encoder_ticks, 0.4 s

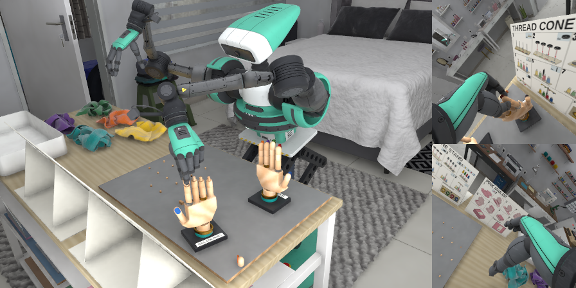R joints 119 63 -50 104 -95 112 -144, 461 -302 1193, 0 -1 -100, 100 0 0, 96, tips 15 -12 123, 21 106 124, 4 106 125, -13 107 122, -28 104 102. L joints 139 19 -125 69 92 -97 107, 640 210 1023, 0 4 -100, -35 -94 -4, 4, tips 15 -34 124, 16 -59 125, 6 -45 63, -10 -43 56, -22 -42 51. Torso joints 162. Base. Camera 1127 875 1512, -60 -67 -44, -72 69 -6
3398,2766,1480,3228,963,3325,408,96,15,-12,123,21,106,124,4,106,125,-13,107,122,-28,104,102,3631,2263,626,2837,3095,941,3261,4,15,-34,124,16,-59,125,6,-45,63,-10,-43,56,-22,-42,51,162,0,0,2048

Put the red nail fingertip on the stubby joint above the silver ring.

3399,2766,1480,3228,963,3325,408,96,15,-12,123,21,106,124,4,106,125,-13,107,122,-28,104,102,3632,2263,628,2834,3096,938,3257,7,16,-31,125,16,-62,126,6,-45,63,-11,-42,56,-21,-42,51,162,0,0,2048
